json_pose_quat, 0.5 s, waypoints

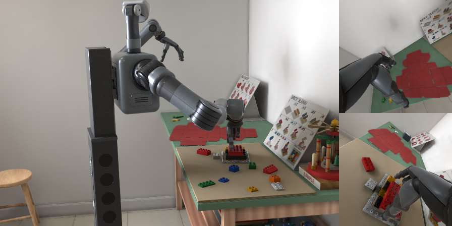R 477 -82 86, -1 0 -100, 39 92 0, 70, tips 17 -13 122, 29 103 124, 6 43 78, -13 40 67. L 363 487 447, 0 0 -100, -100 0 0, 96, tips 17 13 122, 29 -106 123, 6 -107 125, -18 -107 121. Base. Camera -284 -1769 629, 26 94 -21, 96 -27 -3
{"right": {"position": [0.477, -0.082, 0.086], "rotation": [0.005, -0.198, -0.980, 0.002], "gripper": 0.070, "thumb": [0.017, -0.013, 0.122], "index": [0.029, 0.103, 0.124], "middle": [0.006, 0.043, 0.078], "ring": [-0.013, 0.040, 0.067]}, "left": {"position": [0.363, 0.487, 0.447], "rotation": [0.000, 0.707, -0.707, 0.000], "gripper": 0.096, "thumb": [0.017, 0.013, 0.122], "index": [0.029, -0.106, 0.123], "middle": [0.006, -0.107, 0.125], "ring": [-0.018, -0.107, 0.121]}, "base": [0.000, 0.000, 0.000]}

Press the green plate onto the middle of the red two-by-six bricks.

{"right": {"position": [0.459, -0.102, 0.086], "rotation": [0.003, -0.178, -0.984, 0.000], "gripper": 0.060, "thumb": [0.017, -0.002, 0.124], "index": [0.028, 0.099, 0.125], "middle": [0.006, 0.044, 0.075], "ring": [-0.013, 0.040, 0.066]}}
